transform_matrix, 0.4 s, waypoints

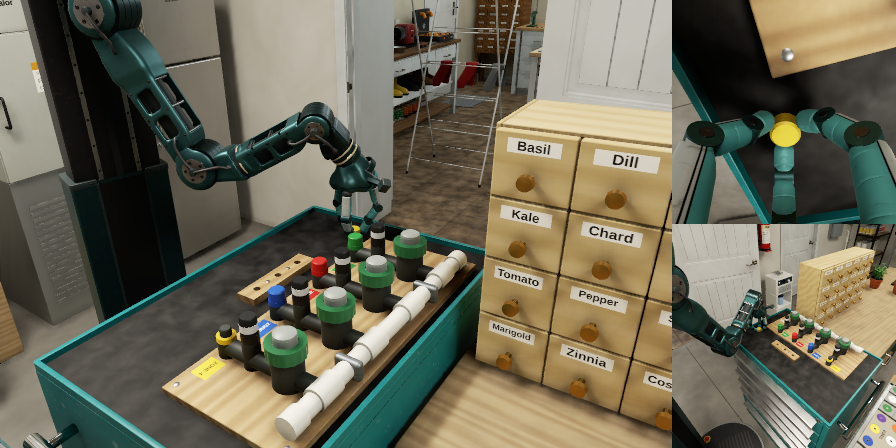R 416 325 7, 0 0 -100, -47 -88 0, 24, tips 0 -19 153, 18 10 153, -19 11 153. Base. Camera 1226 -330 504, -73 54 -42, 61 79 -4
matrix: 0.883 -0.469 0.000 0.416 -0.469 -0.883 -0.001 0.325 0.000 0.001 -1.000 0.007; gripper: 0.024; thumb: 0.000 -0.019 0.153; index: 0.018 0.010 0.153; middle: -0.019 0.011 0.153
base: 0.000 0.000 0.000

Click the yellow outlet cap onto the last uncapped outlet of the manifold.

matrix: 0.881 -0.473 0.006 0.418 -0.473 -0.881 0.000 0.323 0.005 -0.003 -1.000 0.013; gripper: 0.007; thumb: 0.000 -0.009 0.149; index: 0.006 0.003 0.147; middle: -0.007 0.004 0.147
